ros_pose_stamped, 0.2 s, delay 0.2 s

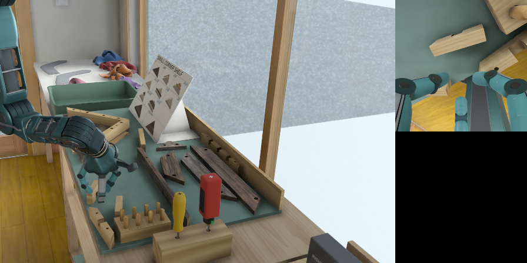R 293 -176 86, -5 20 -98, -91 -41 -3, 39, tips 0 -28 153, 24 14 153, -24 14 153. Base. Camera 116 -1229 725, 38 84 -39, 92 -39 4
pose: {position: {x: 0.2926, y: -0.1758, z: 0.0857}, orientation: {x: -0.835, y: 0.540, z: 0.076, w: 0.070}}
gripper: {position: 0.0386}
thumb: {thumb_x: 0.0000, thumb_y: -0.0279, thumb_z: 0.1526}
index: {index_x: 0.0240, index_y: 0.0138, index_z: 0.1525}
middle: {middle_x: -0.0236, middle_y: 0.0136, middle_z: 0.1526}
base: {forward: 0.0000, left: 0.0000, turn_left: 0.000}

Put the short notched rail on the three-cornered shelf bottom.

pose: {position: {x: 0.2706, y: -0.2347, z: 0.0823}, orientation: {x: -0.756, y: 0.646, z: 0.081, w: 0.068}}
gripper: {position: 0.0385}
thumb: {thumb_x: 0.0000, thumb_y: -0.0281, thumb_z: 0.1527}
index: {index_x: 0.0245, index_y: 0.0138, index_z: 0.1525}
middle: {middle_x: -0.0232, middle_y: 0.0138, middle_z: 0.1520}
base: {forward: -0.0002, left: 0.0000, turn_left: 0.000}
